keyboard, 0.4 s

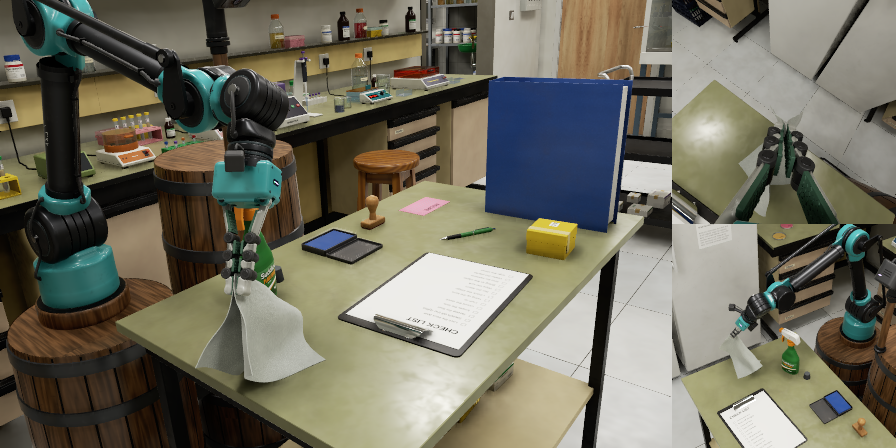R -151 332 691, -11 85 -52, -96 3 27, 3. Camera 494, -2 35 94, 100 6 0

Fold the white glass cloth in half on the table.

> a22 r65 w19 k10 j4 z2
